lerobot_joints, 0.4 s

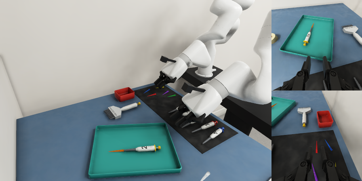R joints 86 32 -47 139 37 -24 9, 562 -88 65, 79 3 -62, 4 -100 0, 22. L joints 57 30 -47 137 -12 -31 33, 640 203 74, 79 -6 -61, -7 -100 1, 32. Camera 970 611 464, -32 -81 -49, -93 36 1
{"right_j1.pos": 86.1, "right_j2.pos": 31.6, "right_j3.pos": -47.2, "right_j4.pos": 139.1, "right_j5.pos": 37.4, "right_j6.pos": -23.7, "right_j7.pos": 9.2, "right_grip.pos": 25, "left_j1.pos": 56.5, "left_j2.pos": 29.8, "left_j3.pos": -47.5, "left_j4.pos": 136.9, "left_j5.pos": -12.3, "left_j6.pos": -30.9, "left_j7.pos": 33.3, "left_grip.pos": 36}

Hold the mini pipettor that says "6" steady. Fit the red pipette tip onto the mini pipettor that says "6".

{"right_j1.pos": 86.1, "right_j2.pos": 31.4, "right_j3.pos": -47.2, "right_j4.pos": 139.2, "right_j5.pos": 37.3, "right_j6.pos": -23.7, "right_j7.pos": 9.2, "right_grip.pos": 25, "left_j1.pos": 102.1, "left_j2.pos": 35.8, "left_j3.pos": -69.1, "left_j4.pos": 151.7, "left_j5.pos": 22.1, "left_j6.pos": -21.5, "left_j7.pos": 33.0, "left_grip.pos": 36}
